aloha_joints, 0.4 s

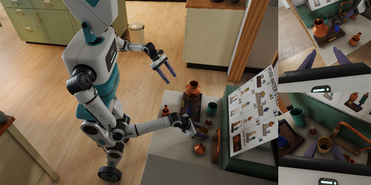R joints 28 15 -22 77 -154 54 -4, 667 -165 40, 66 25 -71, 35 -94 0, 55. L joints 3 44 -16 130 -141 67 10, 463 192 135, 60 -35 -72, -50 -87 0, 76. Torso joints 389. Base. Camera 473 -871 1050, -16 70 -70, 99 15 -8
[0.046, 0.774, -0.276, 2.277, -2.454, 1.173, 0.180, 0.60, 0.492, 0.258, -0.389, 1.344, -2.695, 0.940, -0.065, 0.43, 0.389, 0.000, 0.000, 0.000]

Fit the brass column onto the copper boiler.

[0.045, 0.775, -0.275, 2.278, -2.453, 1.174, 0.180, 0.60, 0.489, 0.257, -0.368, 1.424, -2.704, 1.020, -0.056, 0.35, 0.388, 0.000, 0.000, 0.000]
